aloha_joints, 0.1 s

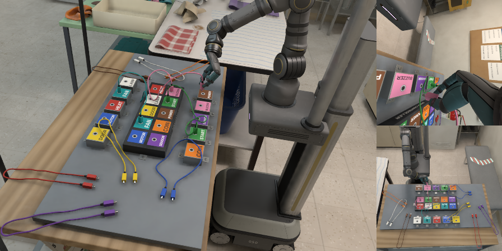R joints -115 -1 -112 126 59 66 -170, 384 167 151, 48 41 -78, -61 79 4, 3, tips 14 27 104, 15 47 105, 6 38 53. Torso joints 524. Base. Camera 345 1189 780, 6 -77 -63, -98 -15 9
[-2.008, -0.026, -1.962, 2.191, 1.035, 1.155, -2.968, 0.04, 0.014, 0.027, 0.104, 0.015, 0.047, 0.105, 0.006, 0.038, 0.053, 0.524, 0.000, 0.000, 0.000]

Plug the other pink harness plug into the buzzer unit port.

[-2.026, -0.294, -1.914, 2.225, 0.856, 0.963, -3.021, 0.00, 0.016, 0.039, 0.101, 0.016, 0.035, 0.101, 0.006, 0.038, 0.053, 0.524, 0.000, 0.000, 0.000]
